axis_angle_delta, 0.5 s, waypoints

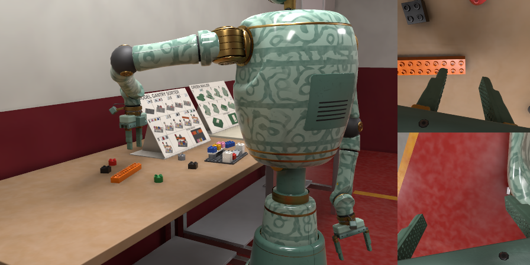R -33 -310 538, -26 -14 -96, 30 93 -21, 110. L 445 399 954, -1 0 -100, 51 -86 0, 46. Base. Camera -1037 937 1301, 86 -48 -19, -49 -87 -1

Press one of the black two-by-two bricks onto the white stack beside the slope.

right position: 0.0 0.0 0.0; rotation: 0.90 0.42 -0.08 0.7
left position: 0.6 10.7 -2.4; rotation: 0.00 -0.01 1.00 19.7
base: 0.0 0.0 0.0
